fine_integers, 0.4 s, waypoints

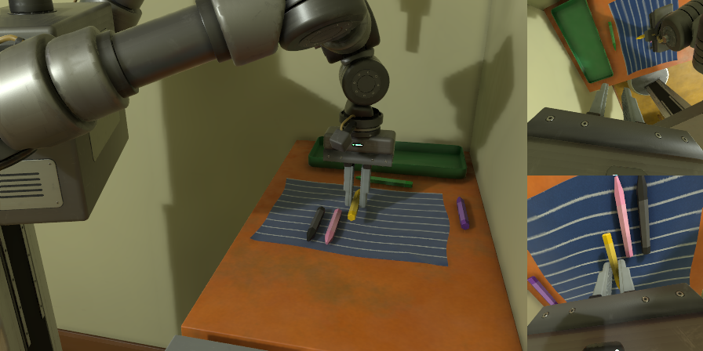R 548 -53 894, 0 0 -100, -93 36 0, 13. L 556 121 1185, 0 0 -100, -79 -62 0, 26. Base. Camera 337 -831 1283, 6 92 -40, 100 -8 -2
54760,-5306,89352,17702,-25930,2,1286,55577,12147,118487,28225,-13737,-28,2561,0,0,0

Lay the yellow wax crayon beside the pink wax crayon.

54865,-5043,87623,17603,-25992,-67,2786,55564,12135,118498,28224,-13739,-30,2561,4,0,-1
